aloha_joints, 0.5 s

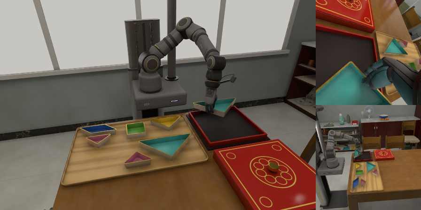R joints -98 49 -74 110 41 57 56, 379 239 863, -27 29 -92, 63 -68 -39, 0, tips 13 34 104, 20 45 105, 5 45 104. Torso joints 503. Base. Camera 1102 -145 1324, -87 15 -48, 19 98 -4
[-1.714, 0.859, -1.295, 1.915, 0.707, 0.995, 0.975, 0.00, 0.013, 0.034, 0.104, 0.020, 0.045, 0.105, 0.005, 0.045, 0.104, 0.503, 0.000, 0.000, 0.000]

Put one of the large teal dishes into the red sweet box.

[-1.762, 0.839, -1.286, 1.991, 0.720, 0.853, 0.895, 0.00, 0.014, 0.060, 0.090, 0.017, 0.034, 0.100, 0.004, 0.035, 0.099, 0.503, 0.000, 0.000, -0.001]
